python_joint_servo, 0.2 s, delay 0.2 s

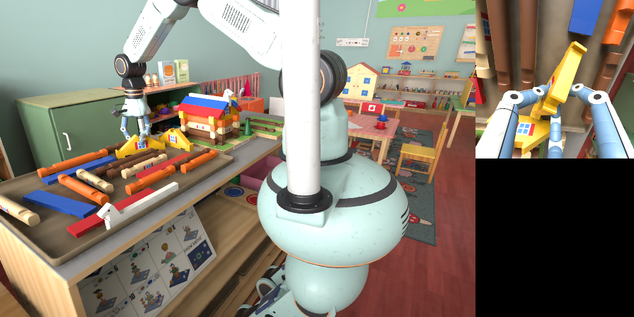R joints 0 44 80 1 48 22, 580 7 877, 1 1 -100, 93 -37 0, 28, tips 0 -19 147, 19 13 147, -20 13 147. Torso joints 281. Base. Camera -206 589 1197, 49 -78 -40, -84 -54 1
arm.servo_j([-0.007, 0.772, 1.392, 0.015, 0.839, 0.380])
arm.gripper.move(0.028)
arm.move_thumb(0.000, -0.019, 0.147)
arm.move_index(0.019, 0.013, 0.147)
arm.move_middle(-0.020, 0.013, 0.147)
torso.move(0.281)
base.move(0.000, 0.000, 0.000)

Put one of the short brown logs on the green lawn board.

arm.servo_j([-0.006, 0.776, 1.389, 0.016, 0.839, 0.379])
arm.gripper.move(0.030)
arm.move_thumb(0.000, -0.021, 0.147)
arm.move_index(0.021, 0.015, 0.147)
arm.move_middle(-0.021, 0.015, 0.147)
